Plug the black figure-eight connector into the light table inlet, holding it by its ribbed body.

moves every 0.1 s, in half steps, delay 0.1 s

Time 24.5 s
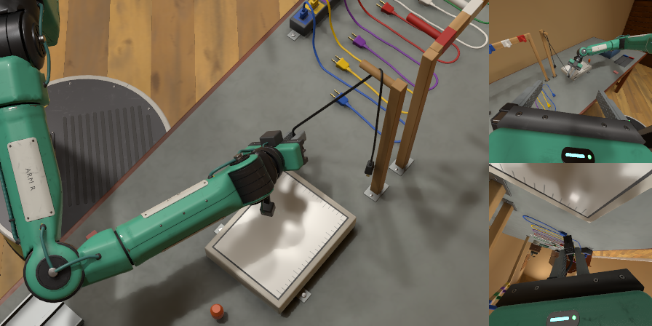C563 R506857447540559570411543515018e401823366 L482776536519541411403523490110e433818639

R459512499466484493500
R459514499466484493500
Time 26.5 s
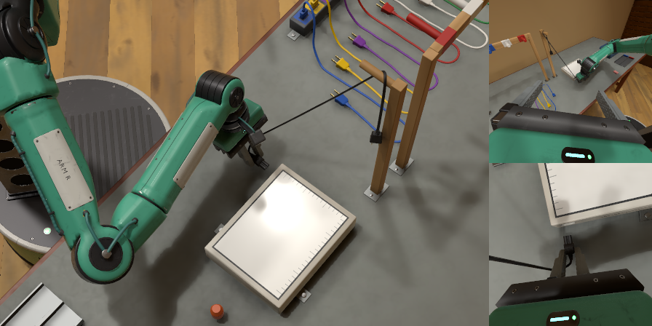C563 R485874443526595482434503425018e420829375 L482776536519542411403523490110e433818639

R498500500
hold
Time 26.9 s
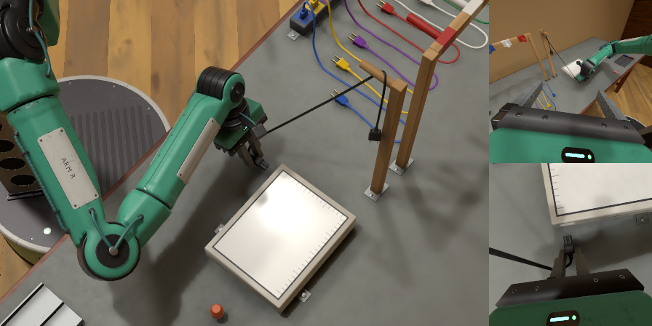C563 R485875443525594477436499423018e422830377 L482776536519541411403523490110e433818639

hold
hold
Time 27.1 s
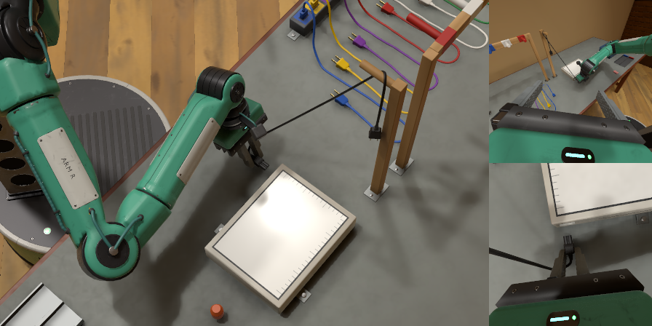C563 R485875443525594478436499423018e421830377 L481776536519541411403523490110e433818639

hold
R503500495
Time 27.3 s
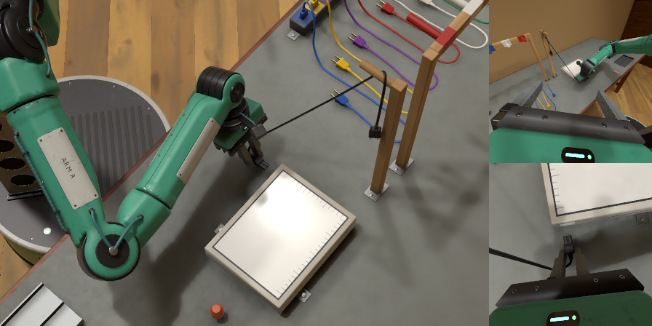C563 R485875443525594478436499423018e421830377 L482776536519541411403523490110e433818639

R508502490
R511504485
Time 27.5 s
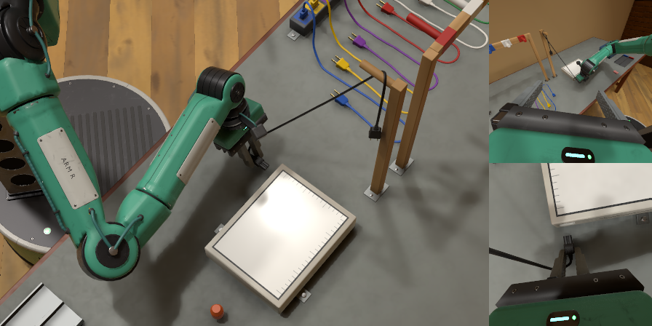C563 R485875442525594478436499423018e421830377 L482776536519541411403523490110e433818639

R513504485
R513502485
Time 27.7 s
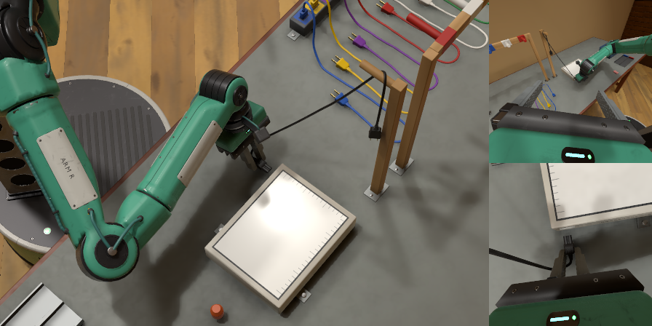C563 R487875441525594478436499423018e421829376 L482776536519541411403523490110e433818639

R514500487
R512498489
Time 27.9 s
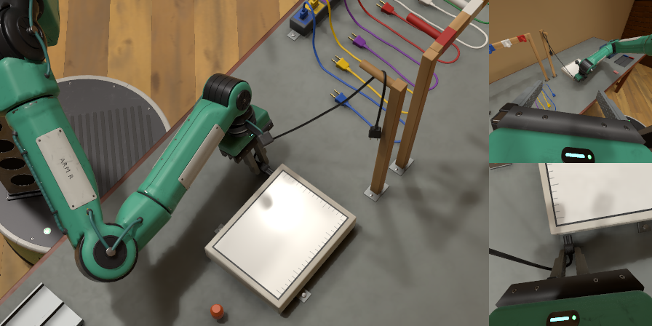C563 R488876439525594478436499423018e421829376 L482776536519541411403523490110e433818639

R510498492
R509498494
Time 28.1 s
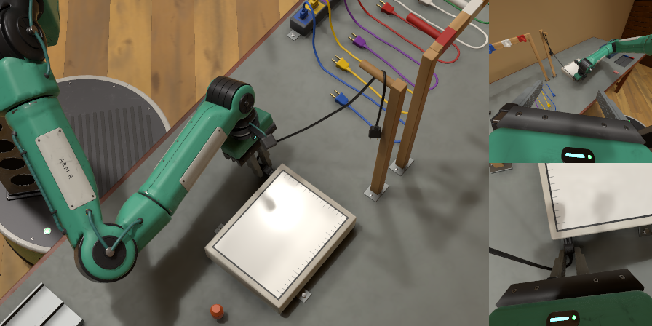C563 R490876438525594478436499423018e421828375 L482776536519541411403523490110e433818639

R505498495
R505498495
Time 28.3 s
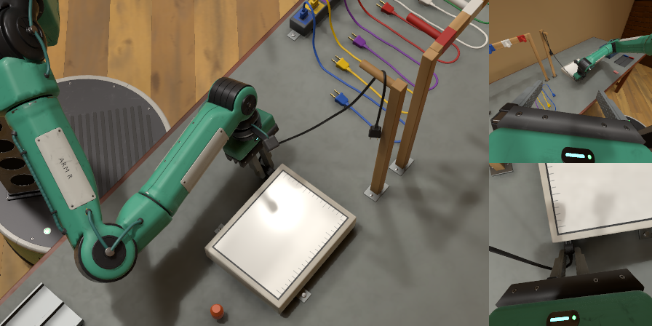C563 R491876437525594478436499423018e421828375 L481776536519541411403523490110e433818639

hold
hold
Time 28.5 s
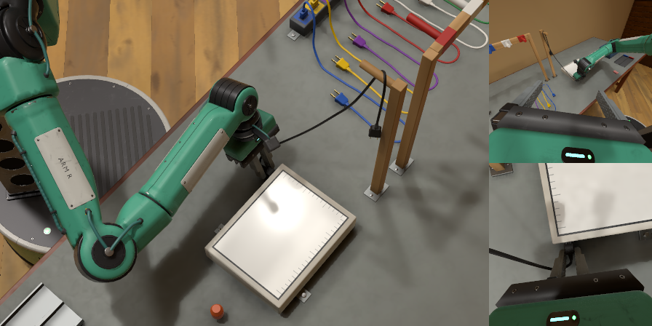C563 R491876437525594478436499423018e421828375 L481776536519541411403523490110e433818639

hold
R500498500
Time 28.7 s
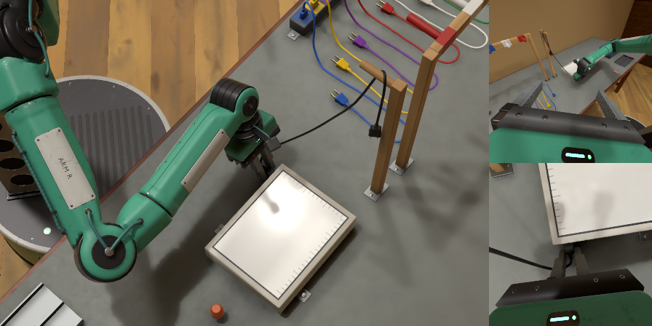C563 R491876437525594478436499423018e421828375 L481776536519541411403523490110e433818639

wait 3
R503498495
R507498492
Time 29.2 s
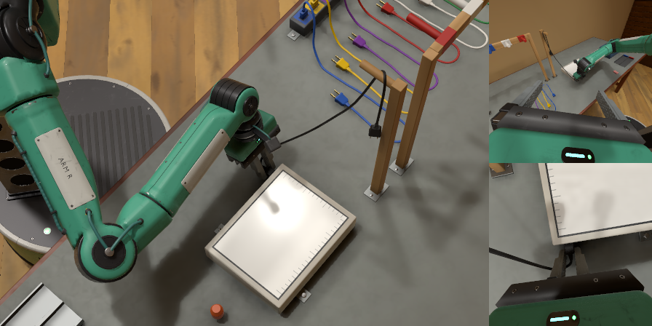C563 R491876437525594478436499424018e421828375 L482776536519541411403523490110e433818639

R510498490500500498500
R513500485
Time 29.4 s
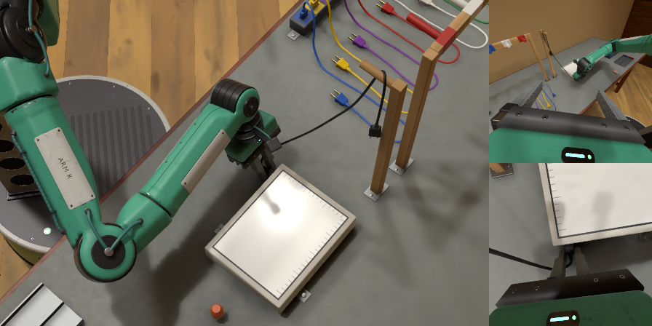C563 R492876436524594478436499423018e421828375 L481776536519541411403523490110e433818639

R515500484
R517500484
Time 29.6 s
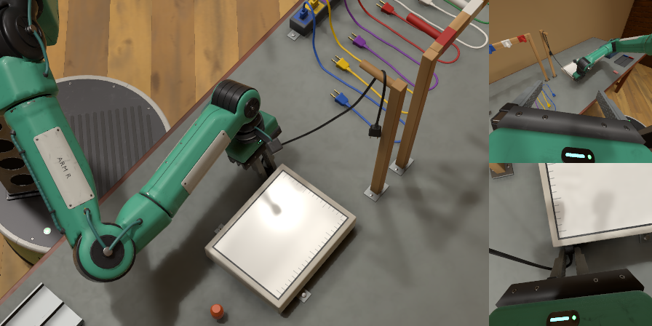C563 R492876436524595479436499423018e421827375 L481776536519541411403523490110e433818639

R515500484
hold
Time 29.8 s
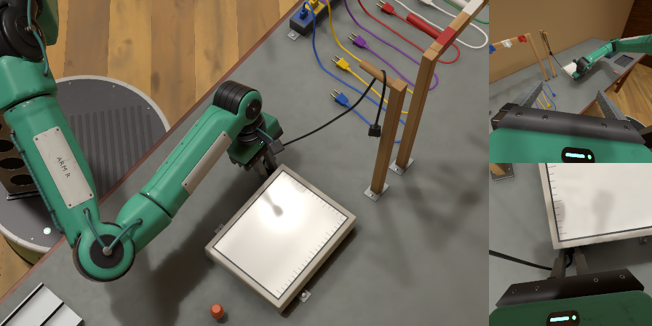C563 R493876435524595478436499423018e421827375 L481776536519541411403523490110e433818639

hold
hold
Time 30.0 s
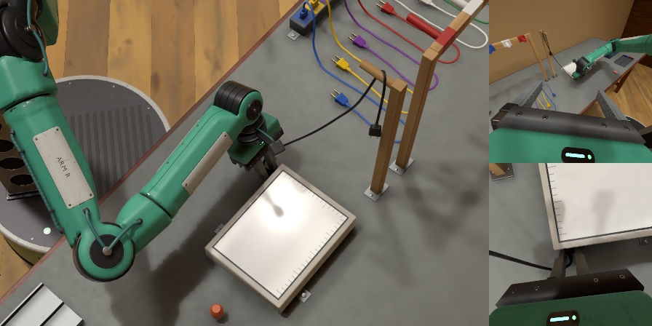C563 R493876435524595479436499423018e421827375 L481776536519541411403523490110e433818639

hold
R508498490
R503498495
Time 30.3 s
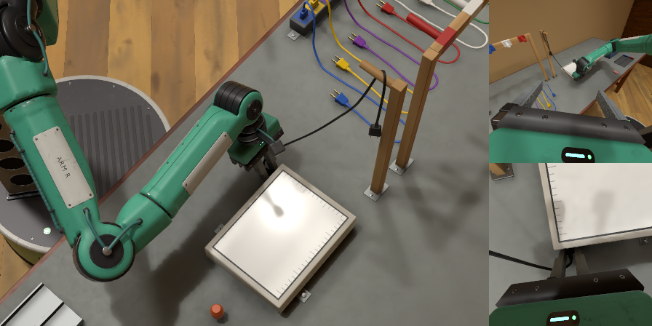C563 R493876435524595479436499423018e421827375 L481776536519541411403523490110e433818639

R498498500
R495498503
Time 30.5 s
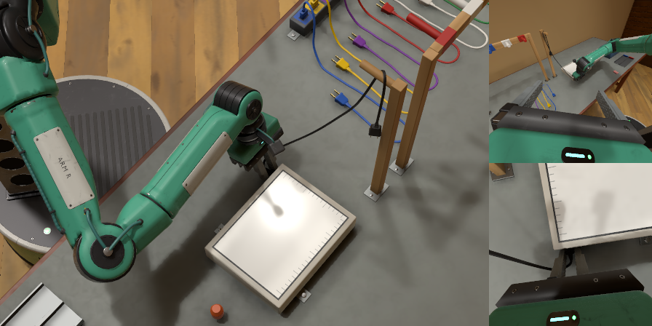C563 R493876435525594478436499423018e421827375 L482776536519541411403523490110e433818639

R495498503
hold
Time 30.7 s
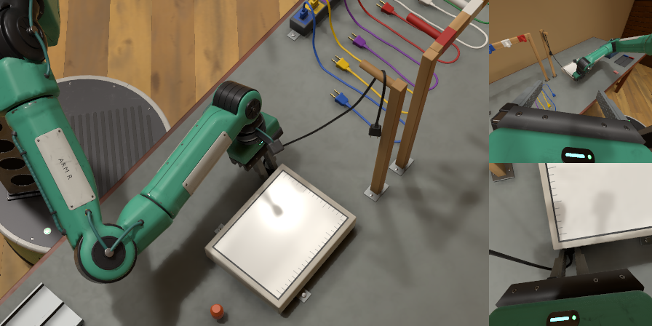C563 R493876435525594478436499423018e421827375 L482776536519542411403523490110e433818639

hold
hold
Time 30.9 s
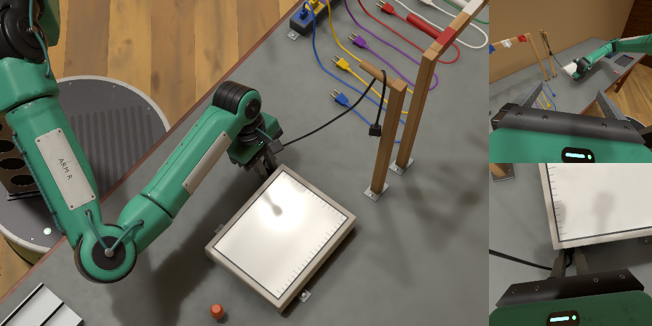C563 R493876435525594478436499423018e421827375 L482776536519542411403523490110e433818639

R497498503
R498498500500500500514
hold
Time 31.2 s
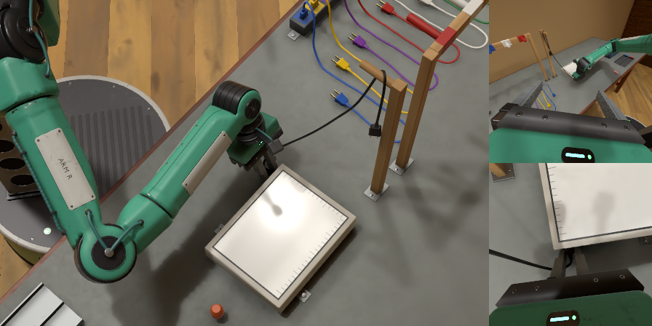C563 R493876435525594478436499423018e421827375 L481776536519542411403523490110e433818639

hold
hold
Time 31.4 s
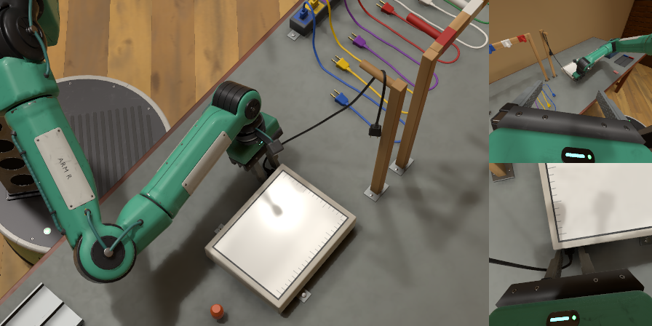C563 R493876435525594478436499423032e421827375 L481776536519541411403523490110e433818639

R498496502
R497490503
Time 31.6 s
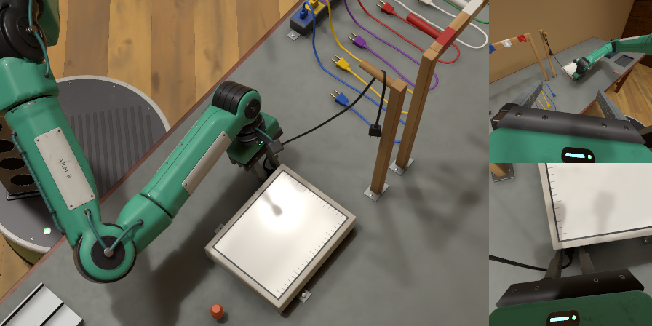C563 R493876435525594478436499423032e421827375 L481776536519541411403523490110e433818639

R493482506500500500503
R487466507e505502503
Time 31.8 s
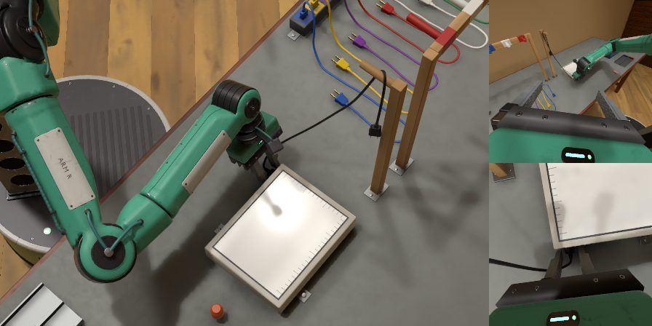C563 R493875436525594478436499423032e421827375 L482776536519542411403523490110e433818639

R484450510500500500506
R478438511
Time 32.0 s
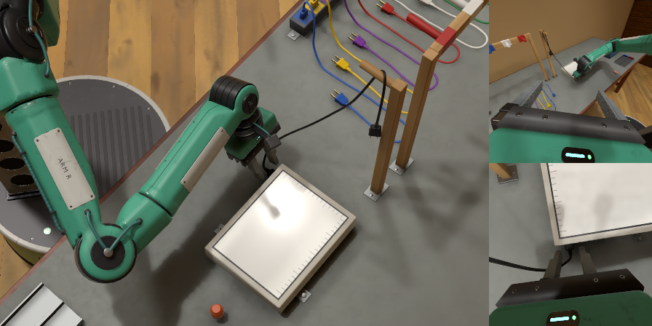C563 R491871436525594478436499423040e421827375 L482776536519542411403523490110e433818639

R475432509500500500510
R471428506
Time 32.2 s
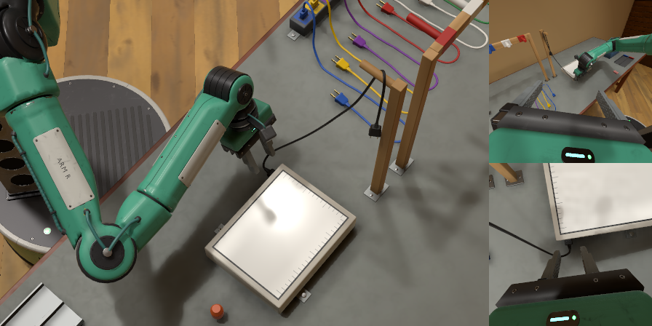C563 R489865437525594478436499423049e422826374 L482776536519541411403523490110e433818639

R471426506498500500507e513470493
R471434506e516456490
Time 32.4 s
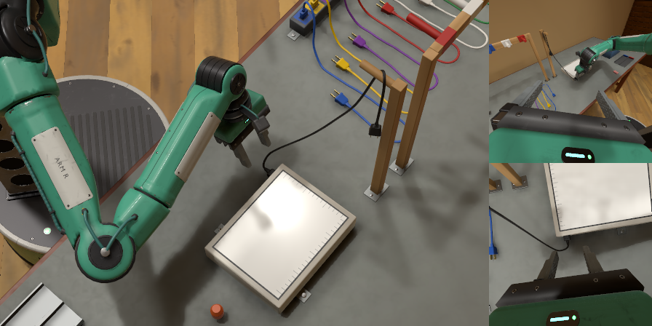C563 R486857438526594478436499423057e422823374 L482776536519541411403523490110e433818639

R474444503500500500503e512448487
R482460502e507468492
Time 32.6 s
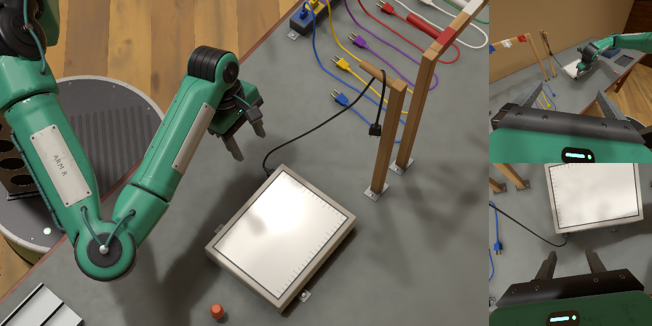C563 R483850439526594477436499423060e424818372 L482776536519541411403523490110e433818639

R488474503e506486499
R492488502
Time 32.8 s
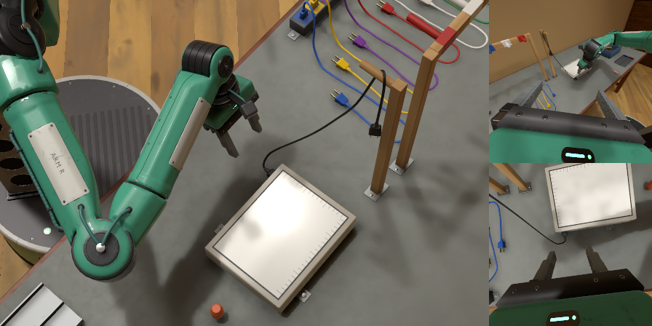C563 R482847439526594478436499423060e424814371 L481776536519541411403523490110e433818639

R496494501
hold
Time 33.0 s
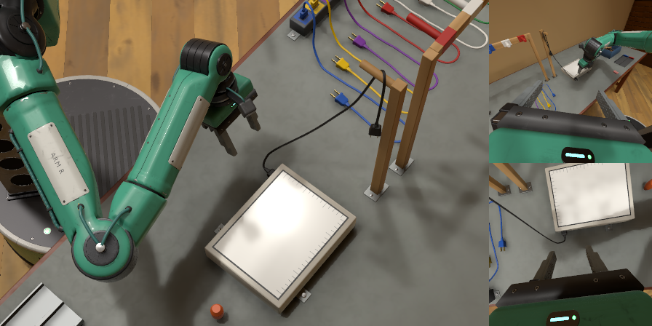C563 R481846439526594478436499423060e424813371 L482776536519541411403523490110e433818639

hold
hold
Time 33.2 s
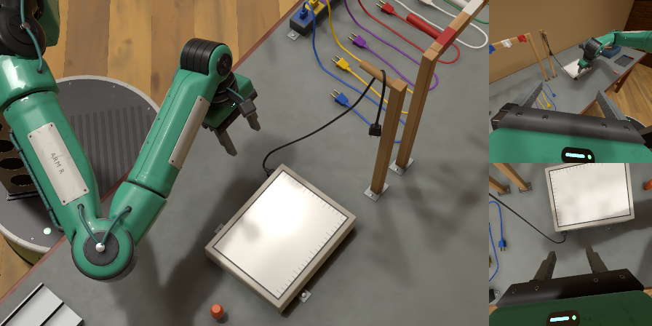C563 R481846439525594478436499423060e424813371 L482776536519541411403523490110e433818639

hold
hold
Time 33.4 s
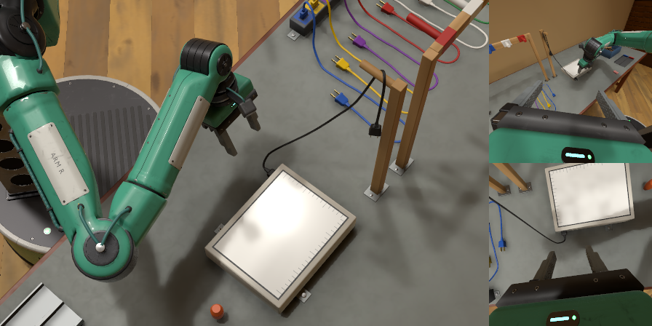C563 R481846439525594478436499423060e424813371 L482776536519541411403523490110e433818639

hold
hold
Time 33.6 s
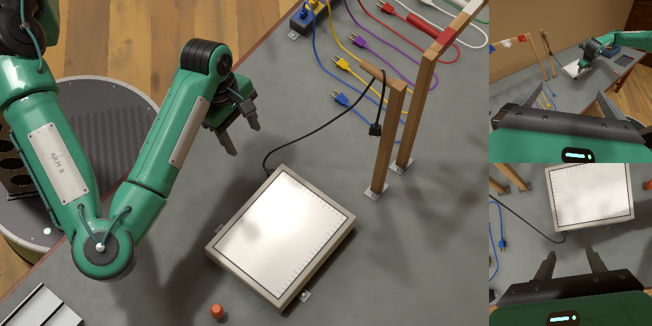C563 R481846439525594478436499423060e424813371 L482776536519541411403523490110e433818639

hold
hold
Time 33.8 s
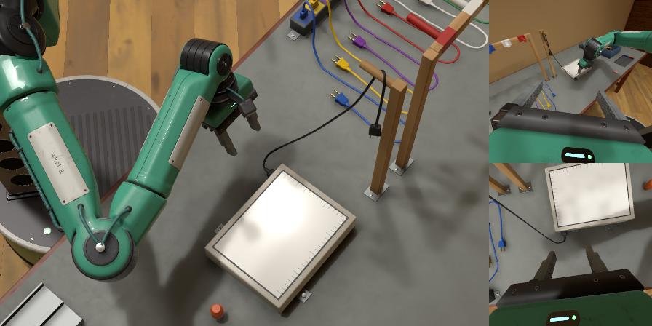C563 R481846439525594478436499423060e424813371 L482776536519541411403523490110e433818639

hold
hold
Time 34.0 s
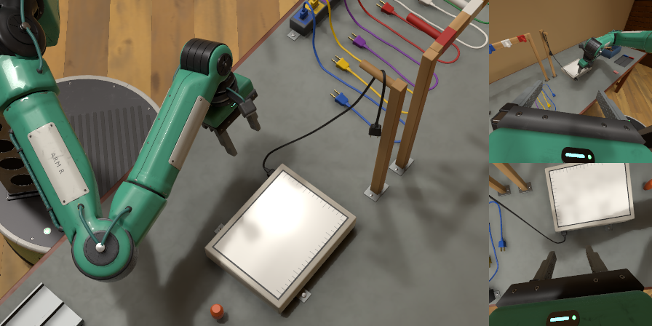C563 R481846439525594478436499423060e424813371 L482776536519541411403523490110e433818639

hold
hold
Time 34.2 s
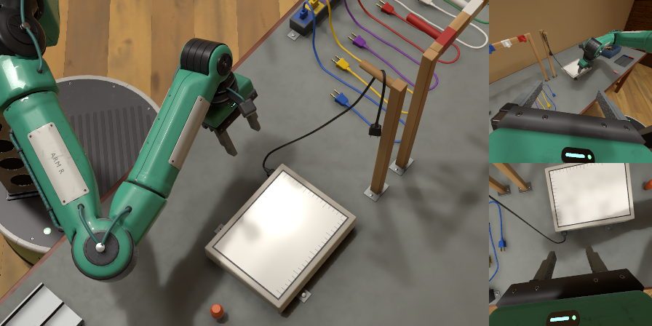C563 R481846439525594478436499423060e424813371 L482776536519541411403523490110e433818639

done
